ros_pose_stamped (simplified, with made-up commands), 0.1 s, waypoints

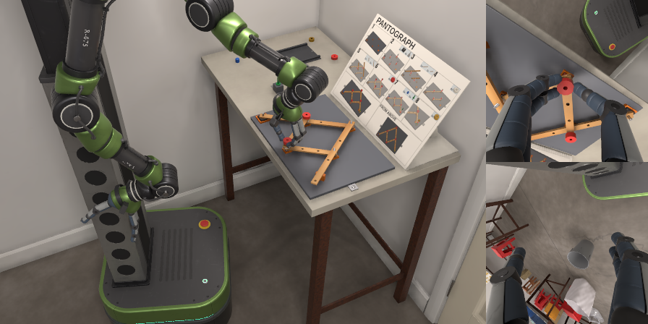R -81 -239 718, -52 -11 -85, 85 -6 -52, 126, tips 0 -75 146, 12 74 147, -12 74 147. L 449 -64 855, 0 0 -100, -74 67 0, 16, tips 0 17 145, 12 -16 146, -12 -17 145. Base. Camera 290 -1223 1869, 2 73 -69, 100 -6 -4
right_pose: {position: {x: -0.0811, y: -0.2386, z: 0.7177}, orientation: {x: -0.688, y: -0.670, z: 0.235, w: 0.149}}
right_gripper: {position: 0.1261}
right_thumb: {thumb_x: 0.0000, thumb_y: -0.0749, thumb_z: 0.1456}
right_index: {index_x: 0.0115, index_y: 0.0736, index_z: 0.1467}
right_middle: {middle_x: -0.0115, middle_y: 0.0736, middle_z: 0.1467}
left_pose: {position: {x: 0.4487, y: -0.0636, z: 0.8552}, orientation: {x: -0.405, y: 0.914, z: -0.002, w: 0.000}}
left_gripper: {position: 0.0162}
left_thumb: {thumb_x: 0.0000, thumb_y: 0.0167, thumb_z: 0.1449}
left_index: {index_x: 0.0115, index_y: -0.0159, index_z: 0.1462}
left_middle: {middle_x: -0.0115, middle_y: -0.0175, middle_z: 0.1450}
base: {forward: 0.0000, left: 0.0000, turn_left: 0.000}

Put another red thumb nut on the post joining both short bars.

right_pose: {position: {x: -0.0814, y: -0.2379, z: 0.7178}, orientation: {x: -0.689, y: -0.671, z: 0.232, w: 0.148}}
left_pose: {position: {x: 0.4497, y: -0.0631, z: 0.8546}, orientation: {x: -0.234, y: 0.972, z: 0.001, w: 0.002}}
left_gripper: {position: 0.0014}
left_thumb: {thumb_x: 0.0000, thumb_y: 0.0075, thumb_z: 0.1418}
left_index: {index_x: 0.0115, index_y: -0.0073, index_z: 0.1434}
left_middle: {middle_x: -0.0115, middle_y: -0.0098, middle_z: 0.1422}
base: {forward: -0.0002, left: 0.0005, turn_left: 0.000}
